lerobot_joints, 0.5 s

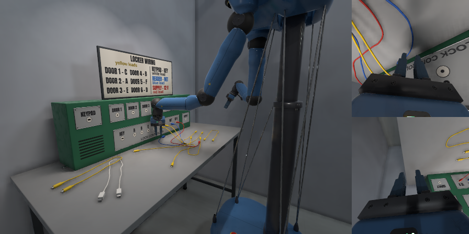R joints 56 -6 122 26 -102 -56, 351 -449 989, 46 7 -88, -15 99 0, 28. L joints 7 20 69 17 -78 -59, 600 214 861, 22 -27 -94, 76 64 0, 22. Torso joints 780. Base. Camera -133 1027 1157, 57 -80 -17, -81 -58 -2
{"right_j1.pos": 56.0, "right_j2.pos": -5.9, "right_j3.pos": 122.2, "right_j4.pos": 25.6, "right_j5.pos": -102.2, "right_j6.pos": -55.8, "right_grip.pos": 30, "left_j1.pos": 7.0, "left_j2.pos": 20.0, "left_j3.pos": 68.6, "left_j4.pos": 17.3, "left_j5.pos": -78.0, "left_j6.pos": -58.9, "left_grip.pos": 24, "t1.pos": 779.6, "forward.pos": 0.0, "left.pos": 0.0, "turn_left.pos": 0.0}

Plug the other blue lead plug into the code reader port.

{"right_j1.pos": 56.0, "right_j2.pos": -5.9, "right_j3.pos": 122.3, "right_j4.pos": 25.6, "right_j5.pos": -102.2, "right_j6.pos": -55.8, "right_grip.pos": 30, "left_j1.pos": 6.9, "left_j2.pos": 21.6, "left_j3.pos": 59.9, "left_j4.pos": 17.8, "left_j5.pos": -71.1, "left_j6.pos": -61.0, "left_grip.pos": 24, "t1.pos": 779.6, "forward.pos": 0.2, "left.pos": 0.0, "turn_left.pos": 0.0}
